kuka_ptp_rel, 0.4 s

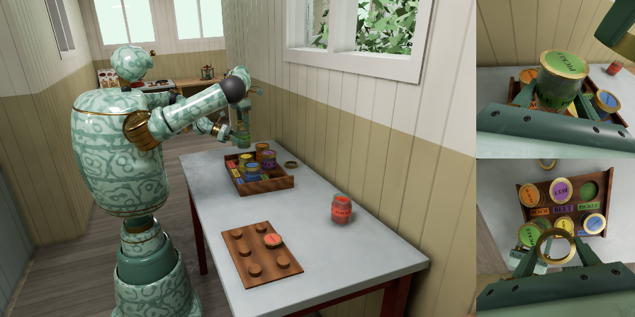R joints 118 21 -102 86 -100 97 -139, 517 -64 271, 8 10 -99, -14 -98 -11, 70. L joints 92 30 -110 114 12 -55 -68, 545 -7 170, 76 -55 -34, -59 -81 0, 67. Torso joints 352. Base. Camera -106 -1216 662, 42 82 -40, 88 -48 -6

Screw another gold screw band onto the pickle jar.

R: PTP_REL {A1 -0.94, A2 -0.04, A3 -0.21, A4 0.34, A5 -0.49, A6 -0.99, A7 0.77}
R: GRIP(60.4)
L: PTP_REL {A1 0.47, A2 -5.24, A3 -0.70, A4 -0.89, A5 -0.92, A6 1.05, A7 0.52}
L: GRIP(55.1)
